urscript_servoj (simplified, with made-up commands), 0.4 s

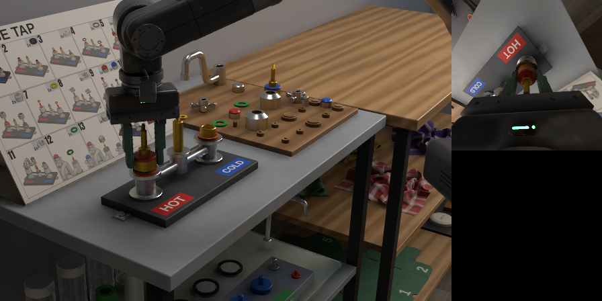R joints -92 61 50 0 69 -94, 105 673 84, 0 0 -100, -10 100 0, 39. Torso joints 476. Base. Camera -925 768 546, 89 -20 -40, -21 -98 1
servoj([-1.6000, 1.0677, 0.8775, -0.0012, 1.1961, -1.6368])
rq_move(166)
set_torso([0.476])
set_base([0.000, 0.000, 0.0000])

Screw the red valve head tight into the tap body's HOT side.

servoj([-1.5994, 1.0663, 0.8789, 0.0005, 1.1970, -0.6630])
rq_move(254)
set_base([0.000, 0.000, 0.0001])
